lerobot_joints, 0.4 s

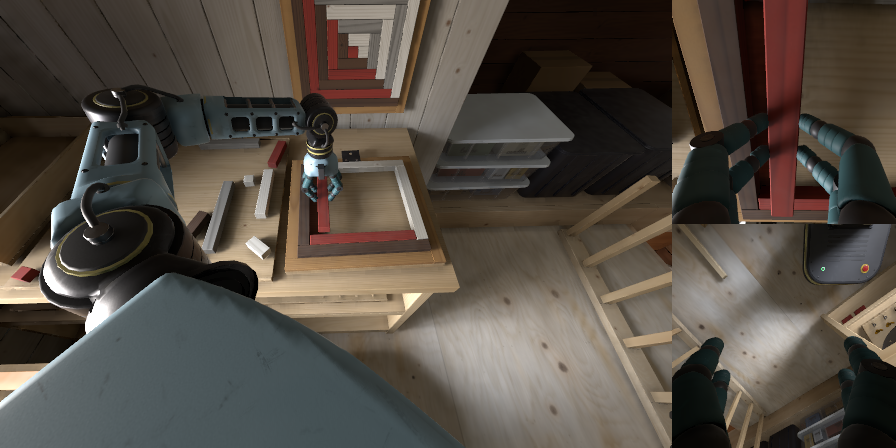R joints 117 98 -98 135 101 -105 -51, 310 -351 210, 0 0 -100, 0 100 0, 112, tips 19 -66 131, 19 66 131, -19 66 131, -19 -66 131. L joints 85 73 -96 104 -92 80 -17, 441 350 60, -3 -3 -100, 67 -75 0, 24, tips 18 20 130, 19 -21 130, -19 -21 131, -19 20 131. Torso joints 603. Base. Head 38 55. Camera 109 44 553, 45 35 -82, 61 -79 0
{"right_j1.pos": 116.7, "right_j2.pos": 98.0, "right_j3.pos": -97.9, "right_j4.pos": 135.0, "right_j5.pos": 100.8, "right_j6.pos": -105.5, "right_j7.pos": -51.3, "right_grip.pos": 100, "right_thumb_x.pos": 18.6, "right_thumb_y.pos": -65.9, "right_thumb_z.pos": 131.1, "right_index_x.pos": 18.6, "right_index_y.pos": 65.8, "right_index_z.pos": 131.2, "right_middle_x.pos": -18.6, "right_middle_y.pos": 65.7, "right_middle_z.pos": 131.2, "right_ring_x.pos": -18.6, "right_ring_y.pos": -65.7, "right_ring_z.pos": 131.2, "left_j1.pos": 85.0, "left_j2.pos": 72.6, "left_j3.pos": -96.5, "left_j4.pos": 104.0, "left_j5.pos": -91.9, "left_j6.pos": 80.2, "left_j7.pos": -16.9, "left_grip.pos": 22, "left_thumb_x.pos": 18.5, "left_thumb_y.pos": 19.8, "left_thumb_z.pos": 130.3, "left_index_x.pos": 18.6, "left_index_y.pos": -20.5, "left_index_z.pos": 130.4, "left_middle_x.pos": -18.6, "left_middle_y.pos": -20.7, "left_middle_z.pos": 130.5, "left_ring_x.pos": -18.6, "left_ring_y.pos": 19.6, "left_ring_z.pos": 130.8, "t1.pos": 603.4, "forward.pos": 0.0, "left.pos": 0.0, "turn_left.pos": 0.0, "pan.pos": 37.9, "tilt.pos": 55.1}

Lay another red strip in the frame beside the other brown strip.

{"right_j1.pos": 116.7, "right_j2.pos": 97.9, "right_j3.pos": -97.9, "right_j4.pos": 134.9, "right_j5.pos": 100.8, "right_j6.pos": -105.5, "right_j7.pos": -51.3, "right_grip.pos": 100, "right_thumb_x.pos": 18.6, "right_thumb_y.pos": -65.8, "right_thumb_z.pos": 131.2, "right_index_x.pos": 18.6, "right_index_y.pos": 65.7, "right_index_z.pos": 131.2, "right_middle_x.pos": -18.6, "right_middle_y.pos": 65.7, "right_middle_z.pos": 131.2, "right_ring_x.pos": -18.6, "right_ring_y.pos": -65.7, "right_ring_z.pos": 131.2, "left_j1.pos": 83.0, "left_j2.pos": 72.7, "left_j3.pos": -97.7, "left_j4.pos": 105.6, "left_j5.pos": -96.1, "left_j6.pos": 76.6, "left_j7.pos": -14.5, "left_grip.pos": 8, "left_thumb_x.pos": 18.5, "left_thumb_y.pos": 8.7, "left_thumb_z.pos": 126.8, "left_index_x.pos": 18.6, "left_index_y.pos": -2.8, "left_index_z.pos": 123.7, "left_middle_x.pos": -18.6, "left_middle_y.pos": -2.1, "left_middle_z.pos": 123.8, "left_ring_x.pos": -18.6, "left_ring_y.pos": 0.3, "left_ring_z.pos": 123.2, "t1.pos": 603.4, "forward.pos": -0.1, "left.pos": 0.1, "turn_left.pos": 0.0, "pan.pos": 37.8, "tilt.pos": 55.0}
